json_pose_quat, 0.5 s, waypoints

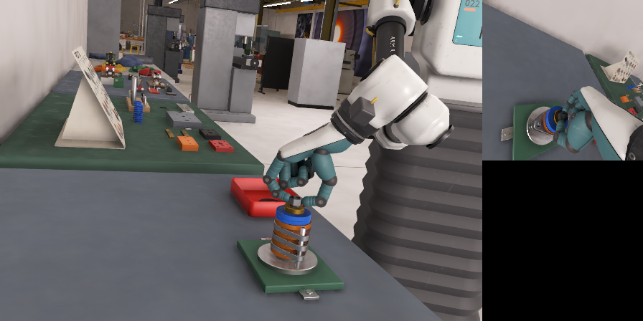R 507 -315 102, 0 1 -100, -20 -98 -1, 9, tips 18 30 106, 18 63 107, 6 45 63, -10 43 56, -22 42 50. Base. Camera 1173 -292 333, -95 -17 -25, -20 97 11
{"arm": {"position": [0.507, -0.315, 0.102], "rotation": [0.005, -0.995, 0.099, 0.002], "gripper": 0.009, "thumb": [0.018, 0.030, 0.106], "index": [0.018, 0.063, 0.107], "middle": [0.006, 0.045, 0.063], "ring": [-0.010, 0.043, 0.056], "little": [-0.022, 0.042, 0.050]}, "base": [0.000, 0.000, 0.000]}

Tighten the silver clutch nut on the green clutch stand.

{"arm": {"position": [0.507, -0.317, 0.102], "rotation": [0.008, -0.916, -0.402, -0.002], "gripper": 0.014, "thumb": [0.017, 0.026, 0.106], "index": [0.017, 0.066, 0.107], "middle": [0.006, 0.044, 0.064], "ring": [-0.010, 0.043, 0.055], "little": [-0.021, 0.040, 0.052]}}
